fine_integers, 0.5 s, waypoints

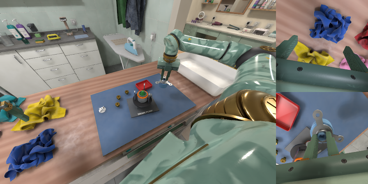R 380 -470 166, 0 0 -100, -80 -60 0, 20. L 525 222 206, 0 0 -100, 0 100 0, 110. Base. Head -40 46. Camera 132 -52 515, 54 -44 -72, -64 -77 0
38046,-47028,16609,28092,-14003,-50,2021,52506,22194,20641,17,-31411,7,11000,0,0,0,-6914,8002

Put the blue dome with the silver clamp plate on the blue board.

37910,-48027,7413,28087,-14013,14,0,52515,22205,20626,17,-31416,2,11000,-4,0,-1,-6914,8002
